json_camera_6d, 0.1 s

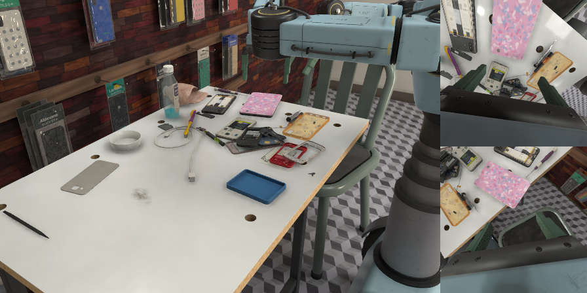R 258 -266 1301, -49 86 16, -45 -41 79, 91. L 131 -202 1132, -3 93 35, 95 13 -28, 110. Camera 483, -2 -88 -47
{"right": {"position": [0.258, -0.266, 1.301], "rotation": [-0.744, -0.320, -0.586, -0.451, -0.408, 0.794], "gripper": 0.091}, "left": {"position": [0.131, -0.202, 1.132], "rotation": [0.304, -0.329, 0.894, 0.952, 0.133, -0.275], "gripper": 0.110}}

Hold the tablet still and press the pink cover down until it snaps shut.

{"right": {"position": [0.260, -0.272, 1.300], "rotation": [-0.745, -0.319, -0.587, -0.452, -0.406, 0.794], "gripper": 0.110}, "left": {"position": [0.131, -0.202, 1.125], "rotation": [0.303, -0.327, 0.895, 0.953, 0.128, -0.276], "gripper": 0.110}}
